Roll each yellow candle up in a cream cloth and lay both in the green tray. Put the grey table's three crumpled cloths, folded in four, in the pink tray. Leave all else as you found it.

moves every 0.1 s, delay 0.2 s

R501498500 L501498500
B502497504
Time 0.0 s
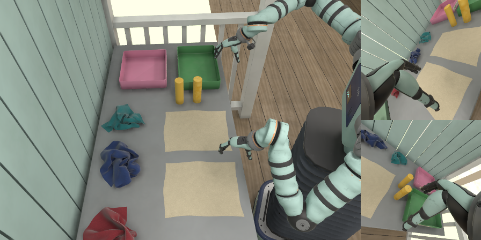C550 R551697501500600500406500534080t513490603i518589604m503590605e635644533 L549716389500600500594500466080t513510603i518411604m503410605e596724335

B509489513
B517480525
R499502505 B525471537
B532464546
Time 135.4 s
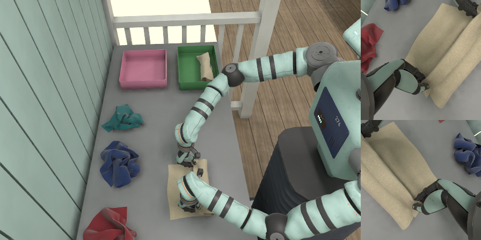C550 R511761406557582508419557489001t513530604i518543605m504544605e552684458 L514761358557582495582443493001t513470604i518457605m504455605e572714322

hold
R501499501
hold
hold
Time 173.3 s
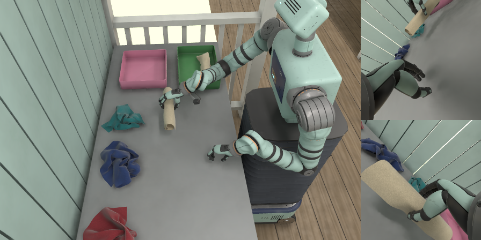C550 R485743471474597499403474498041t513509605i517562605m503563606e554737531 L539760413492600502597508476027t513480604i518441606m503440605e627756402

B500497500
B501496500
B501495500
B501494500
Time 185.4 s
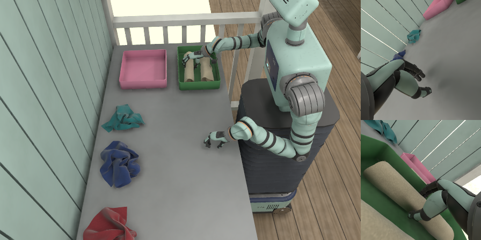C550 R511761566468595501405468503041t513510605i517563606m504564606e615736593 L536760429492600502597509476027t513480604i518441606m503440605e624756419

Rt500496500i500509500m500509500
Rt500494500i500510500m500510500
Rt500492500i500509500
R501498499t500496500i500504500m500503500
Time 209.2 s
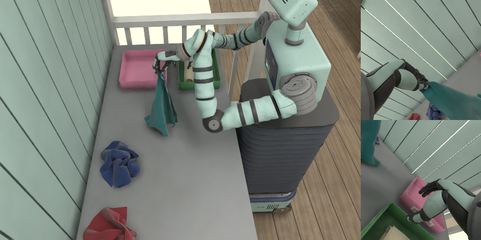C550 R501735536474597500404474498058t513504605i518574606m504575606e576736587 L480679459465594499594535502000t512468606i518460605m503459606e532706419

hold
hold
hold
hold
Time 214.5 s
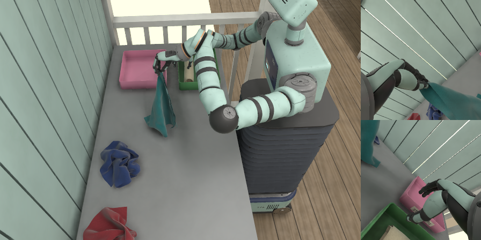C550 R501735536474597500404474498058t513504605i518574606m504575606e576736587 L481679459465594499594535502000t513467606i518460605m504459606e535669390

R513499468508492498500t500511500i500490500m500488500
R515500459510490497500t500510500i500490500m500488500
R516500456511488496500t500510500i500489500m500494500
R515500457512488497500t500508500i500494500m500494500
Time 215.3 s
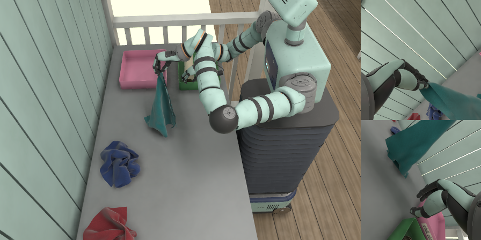C550 R511737506477595519408485465027t513519605i517559606m504558606e562740566 L480679458466594499594535502000t513467606i518460605m504459606e535669390

R509501459512490503500
R508501459512490504500i500502500
R506500461512490503500e484489470
R504500463512490503500
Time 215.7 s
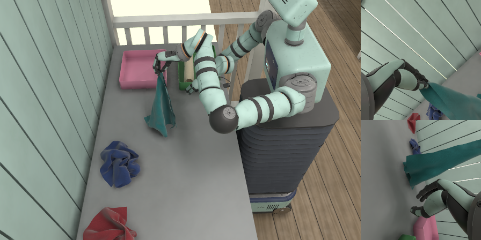C550 R514737488469589533415490448023t513521605i517557606m504557605e556740549 L481679458466594499594535502000t513467606i518460605m504459606e535669390

R502501464512489503500
R501500466512490503500
R498499469508493503500
R496499471504495503500e485480481
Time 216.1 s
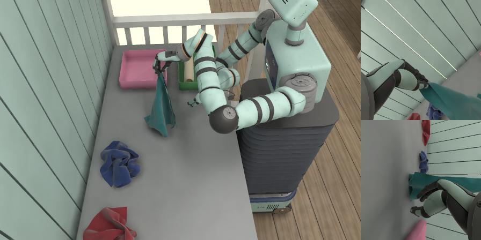C550 R515738470458578546425499433024t513521605i517558605m504557605e548734532 L480679458466594499594535502000t513467606i518460605m504459606e535669390

R495499473502497502500e486480483
R495499474501497502500
R494498475501497502500
R494498477501498502500
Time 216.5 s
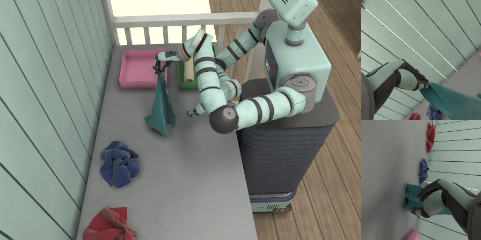C550 R513738458453574549429500430024t513521605i517558605m504557605e545728524 L481679458465594499594535502000t513467606i518460605m504459606e535669390

R496499482501498501500e492483487
R497499488500498501500e491483493
R498498495
R500498500499500500500
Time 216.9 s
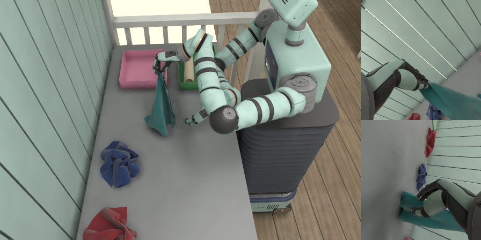C550 R511738449449571549431501428024t513521605i517558605m504557605e542721516 L481679458465594499594535502000t513467606i518460605m504459606e535669390

R501498501
R501498501
hold
hold
hold
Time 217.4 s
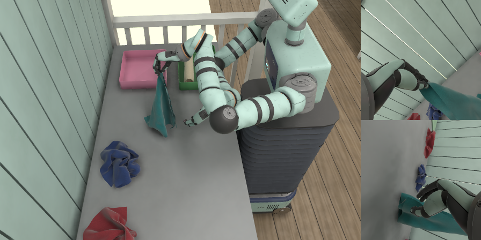C550 R510738448449571549431500428024t513521605i517558605m504557605e541719516 L481679458465594499594535502000t513467606i518460605m504459606e535669390

R501498502
hold
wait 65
R497501500501501501500t500502500i500499500m500499500e496494498
R491504498503502502500t500509498i500495499m500497499e494487495
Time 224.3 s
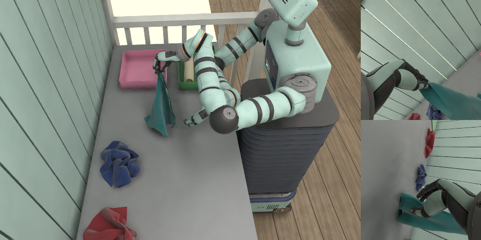C550 R510738448449571549431500428024t513521605i517558605m504557605e541719516 L481679458465594499594535502000t513467606i518460605m504459606e535669390

R486506496504504503500t500503500i500498500m500498500e493482491
R483507495504505504500t500505498i500497499m500498499e493479487
R483508496504505505500t501511497i500493498m500496499e495480487
R486507498504505505500t500498500i500500501m500499500e498482487
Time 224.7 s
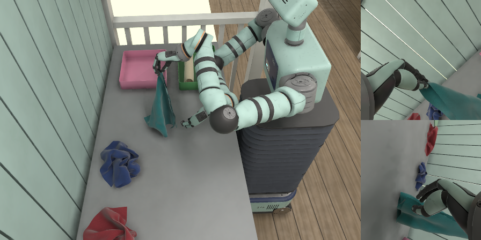C550 R505741446449566555428501431016t513526604i517555605m504555605e538712511 L481679458465594499594535502000t513467606i518460605m504459606e535669390

R489505501503503504500t499495502i500502501m500501501e499486490
R491505503502502502500e498490495
R493505504501501501500e497492498
R494504505t500499500e497493500
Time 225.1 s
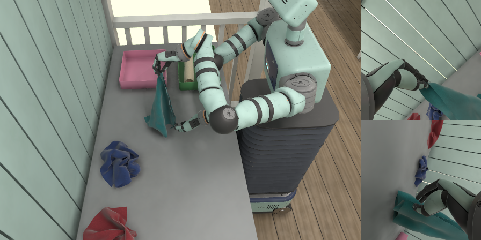C550 R499744446448560561423500436013t513527604i517553605m504554605e538707507 L480679458465594499594535502000t513467606i518460605m504459606e535669390

R495503505e496493502
R496504506e496494503
R498503507e496495504
R499502508e496494504
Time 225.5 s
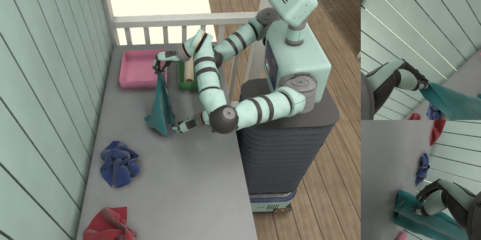C550 R495747447448558563423500436017t512524604i517554605m504555605e536703508 L481679458466594499594534502000t513467606i518460605m504459606e535669390

R501502507e496495504
R501500506e497495503
R501499504e498496501
hold
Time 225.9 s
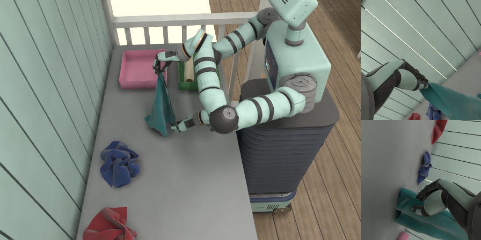C550 R494749450448559562423500436018t512524604i517554605m504555605e535701510 L481679458465594499594535502000t513467606i518460605m504459606e535669390

hold
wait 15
R502498500t500503500i500498500m500497500
Rt500505500i500496500m500495500
R502498500t500505500i500496500m500495500
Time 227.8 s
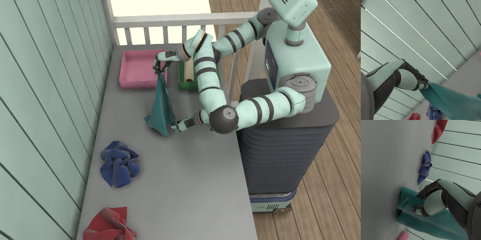C550 R494749451448559562423500436017t512524604i517554605m504555605e534700509 L481679458465594499594535502000t513467606i518460605m504459606e535669390

Rt500505500i500495500m500494500
Rt500504500i500495500m500494500
R501499501t500504500i500495500m500494500
Rt500505500i500495500m500494500
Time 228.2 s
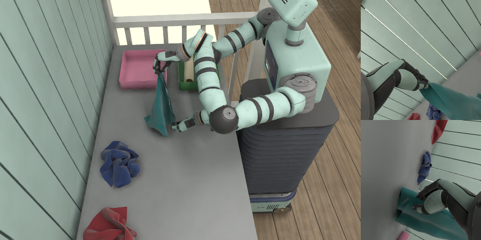C550 R495748450448559562423500436006t513530605i517549605m504548606e535700509 L481679458465594499594535502000t513467606i518460605m504459606e535669390

Rt500505500i500495500m500494500
Rt500505500i500495499m500494499
Rt500506499i500493498
Ri500496499m500498499
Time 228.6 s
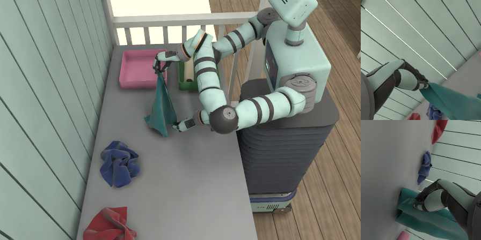C550 R495749450448559562423500436000t513533605i518545606m504542606e535701509 L481679458465594499594535502000t513467606i518460605m504459606e535669390

Rt501508497i499495498m500496498
Rt501513495i499492497m500495497
Rt501515495i499490497m501494497
hold
hold
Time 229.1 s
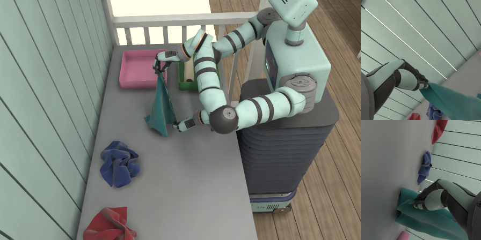C550 R495749450448559562423500436000t512534605i518543606m503540606e535701509 L481679458465594499594535502000t513467606i518460605m504459606e535669390

Rt501515495m500494497
hold
Rm500493497
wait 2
R504497501499500499500
R508496500498499498500
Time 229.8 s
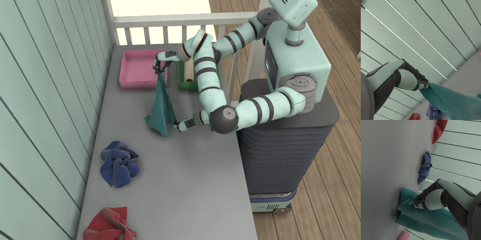C550 R495749450448559562423500436000t512534605i519542605m503540607e535700509 L481679458465594499594535502000t513467606i518460605m504459606e535669390

R511495500497498497500
R513495501496498496500
R513494503495498496500
R512494504495497496500
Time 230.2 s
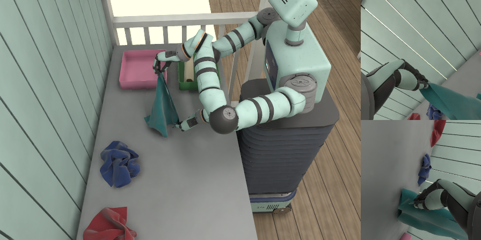C550 R498748450449563559424500435000t512534605i518542605m503540607e534701511 L481679458465594499594535502000t513467606i518460605m504459606e535669390

R509494506496497496500
R507493508495497496500t502516495i498491497
R506493510494497495500
R505493512494497493500
